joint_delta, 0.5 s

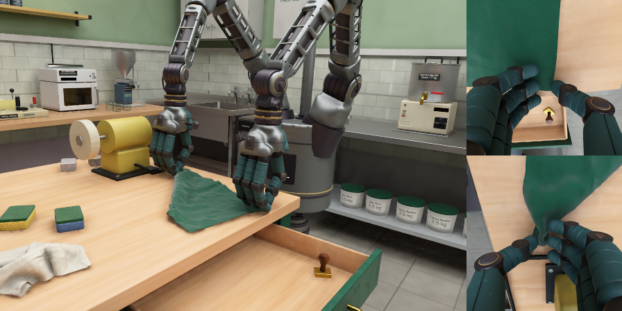R joints -10 36 -12 111 -24 34 20, 639 -195 916, 3 0 -100, 100 0 3, 18, tips 0 -27 232, 37 20 235, 0 19 235, -37 19 235. L joints -2 38 -8 103 -25 38 8, 681 252 910, 3 1 -100, -99 13 -3, 19, tips 0 27 231, 37 -23 234, 0 -20 234, -37 -19 235. Torso joints 101. Camera 1577 843 1308, -76 -60 -24, -63 78 4

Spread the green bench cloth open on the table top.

R500502500500500499501483t500510500i500490500m500491500r500491500 L500500500501500499500485t500493500i500507500m500509500r500509500
